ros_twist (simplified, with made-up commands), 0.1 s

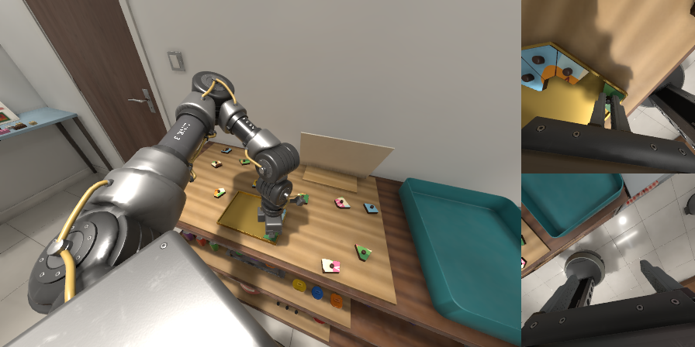R 421 -426 321, 0 0 -100, 0 -100 0, 110. L 387 241 43, 0 -1 -100, -75 -67 0, 10. Base. Head 41 39. Camera 115 55 567, 59 50 -64, 65 -76 0

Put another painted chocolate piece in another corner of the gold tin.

right_twist: {linear: {x: 0.000, y: 0.000, z: 0.000}, angular: {x: 0.00, y: 0.00, z: 0.00}}
right_gripper: {position: 0.110}
left_twist: {linear: {x: 0.004, y: -0.003, z: -0.001}, angular: {x: 0.00, y: 0.00, z: 0.00}}
left_gripper: {position: 0.024}
cmd_vel: {linear: {x: 0.000, y: 0.000}, angular: {z: 0.00}}
head: {pan: 0.00, tilt: 0.00}
